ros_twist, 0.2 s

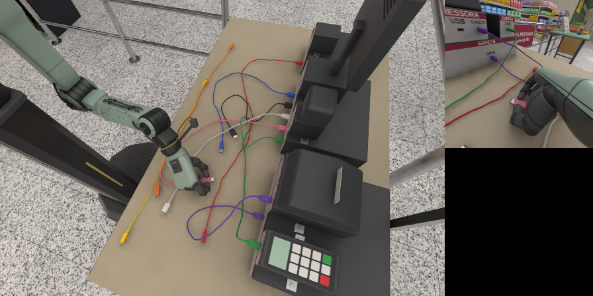R -33 -564 -1, 19 -43 -88, -91 -42 2, 4, tips 24 39 129, 25 70 132, 8 54 74, -14 53 66. Base. Camera -219 -719 679, 42 20 -89, 35 -94 -5

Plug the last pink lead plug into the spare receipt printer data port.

twist: {linear: {x: 0.000, y: 0.000, z: 0.000}, angular: {x: 0.00, y: 0.00, z: 0.00}}
gripper: {position: 0.000}
thumb: {thumb_x: 0.000, thumb_y: 0.000, thumb_z: 0.000}
index: {index_x: 0.000, index_y: 0.000, index_z: 0.000}
middle: {middle_x: 0.000, middle_y: -0.005, middle_z: 0.005}
ring: {ring_x: 0.000, ring_y: -0.001, ring_z: 0.006}
cmd_vel: {linear: {x: 0.000, y: 0.000}, angular: {z: 0.00}}
